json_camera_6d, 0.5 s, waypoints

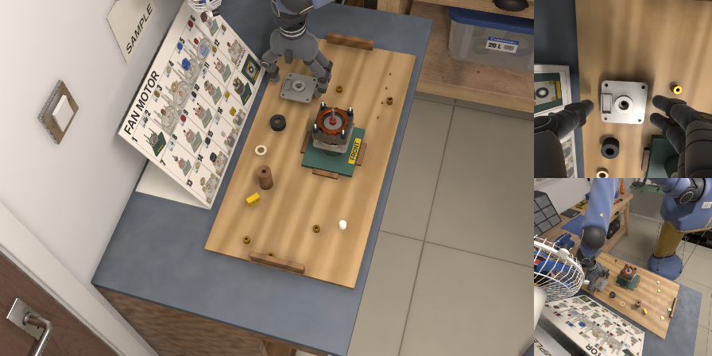R 74 -237 1591, 10 49 87, 95 22 -23, 89, tips 0 -57 176, 15 55 178, -15 55 178. Base. Camera 1330, -10 -49 -87
{"arm": {"position": [0.074, -0.237, 1.591], "rotation": [0.307, -0.842, 0.443, 0.946, 0.222, -0.234], "gripper": 0.089, "thumb": [0.000, -0.057, 0.176], "index": [0.015, 0.055, 0.178], "middle": [-0.015, 0.055, 0.178]}, "base": [0.000, 0.000, 0.000]}

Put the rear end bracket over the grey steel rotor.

{"arm": {"position": [0.077, -0.227, 1.609], "rotation": [0.308, -0.842, 0.443, 0.946, 0.223, -0.234], "gripper": 0.090, "thumb": [0.000, -0.057, 0.176], "index": [0.015, 0.055, 0.178], "middle": [-0.015, 0.055, 0.178]}, "base": [0.000, 0.000, 0.000]}
